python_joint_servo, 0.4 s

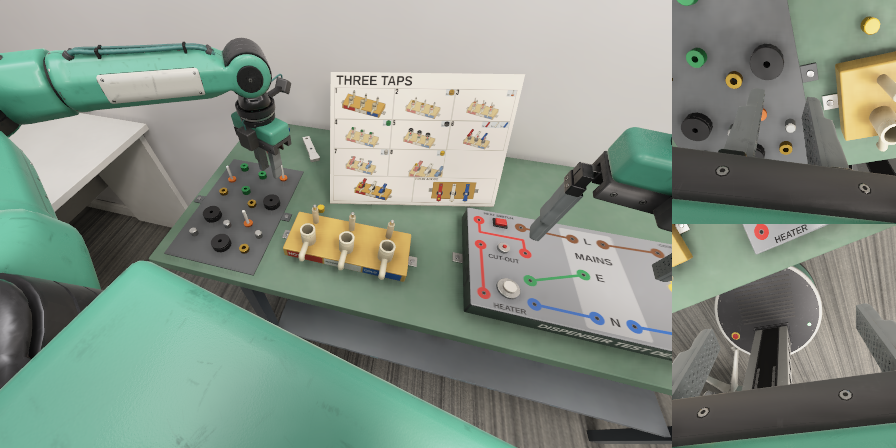R joints 114 45 -84 127 -63 97 -95, 395 -155 288, 0 0 -100, 0 -100 0, 110. L joints 107 70 -107 117 95 -87 34, 493 368 128, -1 0 -100, -21 -98 0, 31. Torso joints 614. Base. Head 25 52. Camera 122 33 543, 55 26 -79, 43 -90 0
right.servo_j([1.984, 0.784, -1.468, 2.220, -1.096, 1.699, -1.658])
right.gripper.move(0.110)
left.servo_j([1.871, 1.223, -1.871, 2.042, 1.657, -1.510, 0.594])
left.gripper.move(0.031)
torso.move(0.614)
base.move(0.000, 0.000, 0.000)
head.move(0.441, 0.908)

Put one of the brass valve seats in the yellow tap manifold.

left.servo_j([1.753, 1.343, -1.915, 2.040, 1.532, -1.402, 0.386])
